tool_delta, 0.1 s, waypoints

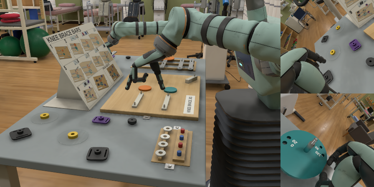R -204 396 1479, 0 100 0, -95 0 31, 9, tips 14 24 91, 15 54 91, 5 37 53. L 10 270 722, 0 100 0, 100 0 -1, 61, tips 13 11 103, 13 -89 104, 5 -37 63. Base. Camera 432, 0 37 93, 100 1 0

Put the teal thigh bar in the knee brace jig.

R500500461500499499491t502513494i502487493m500500500 L500500500499501500499t500500500i501500500m500500500 B500500500
